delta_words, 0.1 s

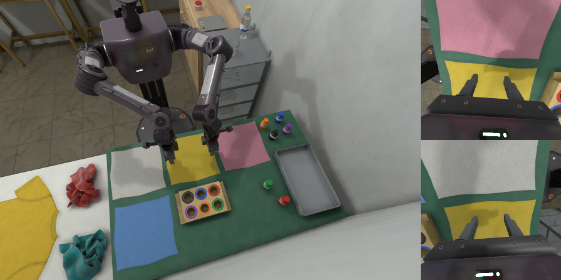R -163 943 402, 0 100 0, -24 0 97, 59. L 32 944 450, 0 100 0, 24 0 -97, 59. Base. Camera 996, 3 89 46, 100 -3 0

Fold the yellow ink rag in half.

R left 1 down 2 L down 2 tipaway 0
